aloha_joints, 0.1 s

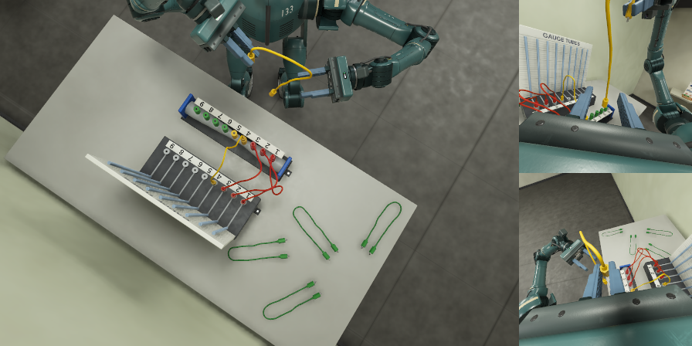R joints 141 21 -75 55 -56 88 0, 434 -39 534, 42 67 -61, 84 -54 -1, 13. L joints 98 62 -65 108 -28 40 -38, 425 99 368, 18 -98 -1, -98 -18 4, 45. Torso joints 195. Base. Camera 775 -8 1187, -13 -1 -99, -3 100 0
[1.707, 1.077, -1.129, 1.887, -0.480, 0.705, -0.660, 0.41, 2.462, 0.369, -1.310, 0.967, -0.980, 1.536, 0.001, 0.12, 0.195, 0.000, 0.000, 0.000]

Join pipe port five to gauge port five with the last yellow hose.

[1.898, 1.092, -1.275, 1.928, -0.690, 0.766, -0.388, 0.41, 2.462, 0.369, -1.310, 0.967, -0.980, 1.536, 0.001, 0.00, 0.195, 0.000, 0.000, 0.000]
